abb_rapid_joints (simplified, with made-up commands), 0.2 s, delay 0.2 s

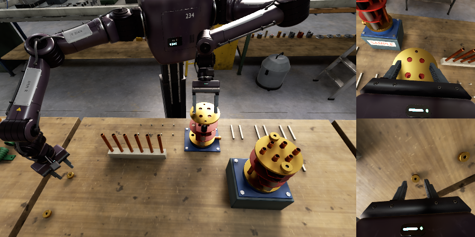R joints 84 76 -113 62 -64 12 -144, 402 -623 63, 0 0 -100, 67 -74 0, 46. L joints 105 18 -113 137 -73 -47 8, 398 12 218, 66 -24 -71, -34 -94 0, 76. Torso joints 842. Base. Camera 855 -225 736, -65 17 -75, 29 96 -4
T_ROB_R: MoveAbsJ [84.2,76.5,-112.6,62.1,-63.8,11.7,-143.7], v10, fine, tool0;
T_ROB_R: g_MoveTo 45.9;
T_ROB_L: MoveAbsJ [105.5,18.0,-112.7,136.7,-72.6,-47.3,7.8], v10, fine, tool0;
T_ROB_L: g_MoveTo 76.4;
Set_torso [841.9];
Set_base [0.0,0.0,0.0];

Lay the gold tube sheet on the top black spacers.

T_ROB_R: MoveAbsJ [84.3,76.6,-112.6,62.1,-63.8,11.7,-143.8], v10, fine, tool0;
T_ROB_L: MoveAbsJ [105.9,17.8,-112.9,136.9,-72.6,-47.3,8.2], v20, fine, tool0;
T_ROB_L: g_MoveTo 66.4;
Set_base [0.0,-0.1,0.0];
